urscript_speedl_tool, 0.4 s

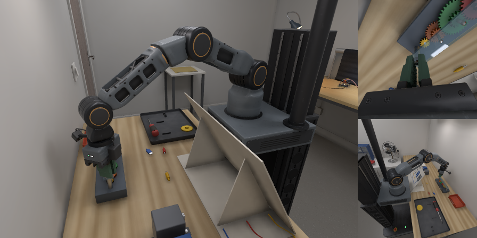R -209 399 492, 1 100 1, 30 -1 95, 8. Base. Camera 498, 0 43 90, 100 1 0

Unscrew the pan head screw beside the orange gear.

speedl(in_tool([0.000, 0.000, 0.000, 0.01, 0.01, -0.60]), a=5)
rq_move(240)
set_base([0.000, 0.000, 0.000])
